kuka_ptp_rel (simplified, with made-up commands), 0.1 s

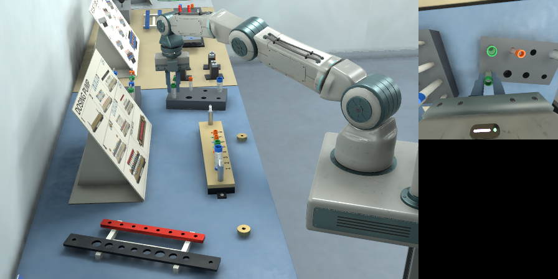R joints 25 73 -15 29 14 78 -144, 697 -347 67, 0 -1 -100, -93 -37 1, 16. Torso joints 501. Base. Camera 64 1327 844, 26 -84 -48, -96 -29 -1

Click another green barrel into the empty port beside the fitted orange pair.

PTP_REL {A1 0.02, A2 -0.25, A3 0.00, A4 -0.19, A5 -0.05, A6 0.43, A7 0.03}
GRIP(0.3)
